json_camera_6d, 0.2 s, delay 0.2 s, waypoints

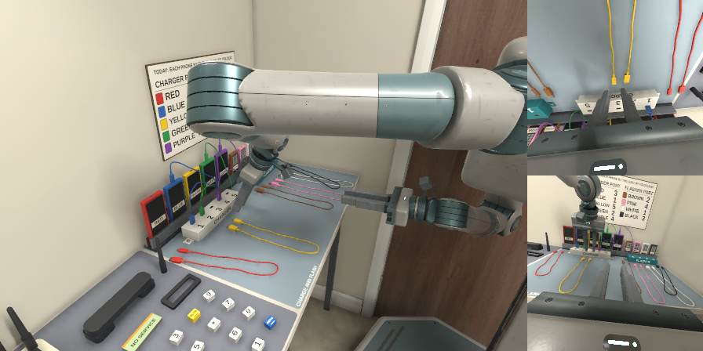R 244 62 861, -86 -13 49, 50 -41 76, 26. L -75 89 909, -38 73 57, -38 44 -82, 27. Base. Camera 569, -1 -89 -46
{"right": {"position": [0.244, 0.062, 0.861], "rotation": [-0.102, -0.900, -0.423, 0.500, -0.414, 0.761], "gripper": 0.026}, "left": {"position": [-0.075, 0.089, 0.909], "rotation": [0.847, 0.520, -0.112, -0.376, 0.437, -0.817], "gripper": 0.027}, "base": [0.000, 0.000, 0.000]}

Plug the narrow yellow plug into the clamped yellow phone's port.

{"right": {"position": [0.244, 0.061, 0.861], "rotation": [-0.094, -0.904, -0.418, 0.499, -0.406, 0.766], "gripper": 0.026}, "left": {"position": [-0.076, 0.097, 0.914], "rotation": [0.799, 0.596, -0.084, -0.405, 0.429, -0.807], "gripper": 0.024}, "base": [0.000, -0.001, -0.001]}
